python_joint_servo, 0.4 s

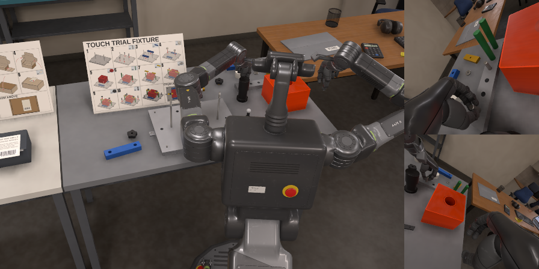R joints 115 64 -73 122 80 -93 56, 458 -253 213, 0 0 -100, 100 0 0, 29, tips 16 25 124, 24 69 125, 6 69 125, -10 40 66, -22 39 59. L joints 94 12 -79 55 70 -61 18, 705 30 48, 0 1 -100, -90 44 1, 4, tips 15 -37 124, 24 -57 125, 7 -55 126, -10 -40 61, -22 -40 55. Torso joints 188. Base. Camera -845 213 1084, 74 0 -67, 3 -100 4
right.servo_j([1.999, 1.110, -1.276, 2.122, 1.404, -1.614, 0.985])
right.gripper.move(0.029)
right.move_thumb(0.016, 0.025, 0.124)
right.move_index(0.024, 0.069, 0.125)
right.move_middle(0.006, 0.069, 0.125)
right.move_ring(-0.010, 0.040, 0.066)
right.move_little(-0.022, 0.039, 0.059)
left.servo_j([1.649, 0.217, -1.378, 0.959, 1.217, -1.057, 0.310])
left.gripper.move(0.004)
left.move_thumb(0.015, -0.037, 0.124)
left.move_index(0.024, -0.057, 0.125)
left.move_middle(0.007, -0.055, 0.126)
left.move_ring(-0.010, -0.040, 0.061)
left.move_little(-0.022, -0.040, 0.055)
torso.move(0.188)
base.move(0.000, 0.000, 0.000)

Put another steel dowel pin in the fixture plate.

right.servo_j([1.999, 1.110, -1.276, 2.123, 1.404, -1.615, 0.986])
right.move_ring(-0.010, 0.040, 0.065)
right.move_little(-0.021, 0.039, 0.059)
left.servo_j([1.691, 0.220, -1.353, 0.964, 1.235, -1.108, 0.303])
left.gripper.move(0.000)
left.move_thumb(0.016, -0.044, 0.122)
left.move_index(0.023, -0.054, 0.124)
left.move_middle(0.006, -0.051, 0.124)
left.move_ring(-0.010, -0.041, 0.059)
left.move_little(-0.021, -0.041, 0.054)
